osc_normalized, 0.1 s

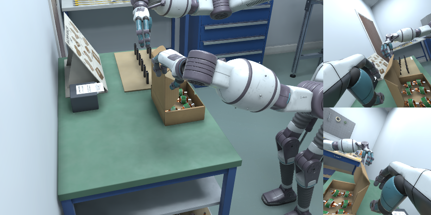R 825 -191 1120, 3 50 -87, 37 80 47, 45, tips 21 25 153, 34 90 155, 9 91 155. L 826 138 1120, 3 -50 -87, -37 80 -47, 45, tips 21 -25 153, 34 -91 155, 9 -91 154. Base. Camera 1107 1102 1656, -22 -81 -55, -96 26 0

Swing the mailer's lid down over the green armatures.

[0.015, 0.050, -0.049, -0.027, 0.081, -0.057, 0.23, 0.000, 0.000, 0.000, 0.000, 0.000, 0.000, 0.000, 0.000, 0.000, 0.018, -0.040, -0.048, 0.022, 0.084, 0.061, 0.23, 0.000, 0.000, 0.000, 0.000, 0.000, 0.000, 0.000, 0.000, 0.000, 0.000, 0.000, 0.000]
